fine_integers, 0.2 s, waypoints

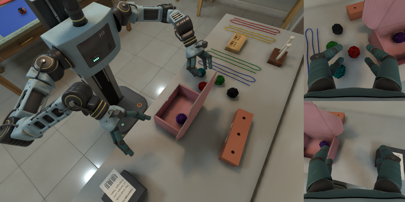R 550 -236 192, 73 15 -67, 21 -98 0, 112, tips 19 -66 131, 19 66 131, -19 66 131, -19 -66 131. L 588 208 120, 68 -22 -70, -31 -95 0, 54, tips 19 35 131, 19 -35 131, -19 -35 131, -19 35 131. Base. Camera 719 -317 688, -35 37 -86, 80 59 -7
54958,-23643,19191,-27813,-2973,-12377,11170,1858,-6597,13111,1857,6584,13115,-1857,6592,13112,-1857,-6599,13110,58815,20819,11962,27510,-4368,11650,5372,1857,3487,13114,1857,-3504,13110,-1857,-3525,13135,-1857,3508,13144,0,0,0

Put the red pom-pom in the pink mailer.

54973,-23563,19240,-27854,-3074,-12500,11170,1858,-6583,13116,1857,6567,13123,-1857,6567,13123,-1857,-6567,13123,61524,19959,5592,27507,-4365,11650,6547,1857,4087,13115,1857,-4104,13110,-1857,-4125,13135,-1857,4108,13144,12,-43,0
